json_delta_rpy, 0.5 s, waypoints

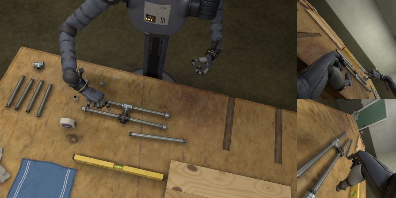R 524 -214 98, 42 13 -90, -10 99 9, 66, tips 16 -8 124, 15 102 125, 7 43 74, -10 41 66, -21 39 59. L 207 238 140, 46 -89 0, -89 -46 0, 11, tips 17 -29 106, 18 -65 107, 6 -44 74, -10 -40 66, -21 -39 60. Camera 1045 78 1324, -45 -3 -89, -18 98 5

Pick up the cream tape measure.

{"right": {"position": {"x": 79.1, "y": -145.4, "z": 27.1}, "rotation": {"roll": 2.5, "pitch": 3.8, "yaw": 3.1}, "grip": 0.69, "thumb": {"thumb_x": -0.3, "thumb_y": -1.0, "thumb_z": 0.1}, "index": {"index_x": 0.1, "index_y": -0.1, "index_z": 0.0}, "middle": {"middle_x": 0.0, "middle_y": 0.0, "middle_z": 0.1}, "ring": {"ring_x": 0.0, "ring_y": 0.0, "ring_z": 0.1}, "little": {"little_x": 0.2, "little_y": 0.0, "little_z": 0.1}}, "left": {"position": {"x": 0.1, "y": 0.0, "z": 0.0}, "grip": 0.12, "thumb": {"thumb_x": -0.2, "thumb_y": 0.8, "thumb_z": 0.7}, "index": {"index_x": 0.0, "index_y": 0.0, "index_z": -0.1}, "middle": {"middle_x": 0.0, "middle_y": 0.0, "middle_z": 0.7}, "ring": {"ring_x": -0.1, "ring_y": 0.6, "ring_z": -0.1}, "little": {"little_x": -0.6, "little_y": 0.0, "little_z": -0.3}}}
